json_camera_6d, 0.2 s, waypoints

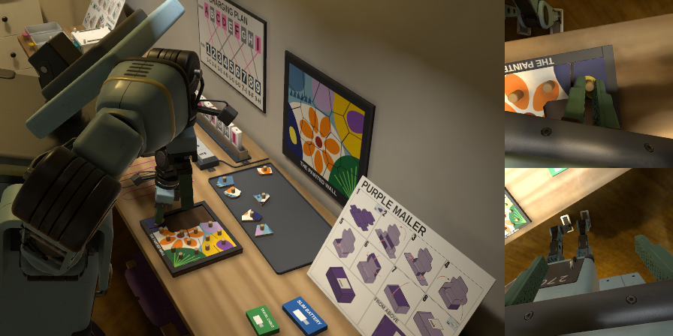R -121 25 1028, 1 84 54, 22 53 -82, 110. L -268 142 1686, -26 83 50, -11 -54 83, 11. Base. Camera 1873, 0 -84 -54
{"right": {"position": [-0.121, 0.025, 1.028], "rotation": [0.975, -0.128, 0.182, 0.222, 0.527, -0.820], "gripper": 0.110}, "left": {"position": [-0.268, 0.142, 1.686], "rotation": [-0.961, -0.159, -0.228, -0.108, -0.541, 0.834], "gripper": 0.011}, "base": [0.000, 0.000, 0.000]}

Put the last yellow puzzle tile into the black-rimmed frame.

{"right": {"position": [-0.122, 0.025, 1.027], "rotation": [0.975, -0.128, 0.182, 0.222, 0.527, -0.820], "gripper": 0.110}, "left": {"position": [-0.270, 0.143, 1.685], "rotation": [-0.960, -0.162, -0.230, -0.109, -0.540, 0.835], "gripper": 0.007}, "base": [0.000, 0.000, 0.000]}
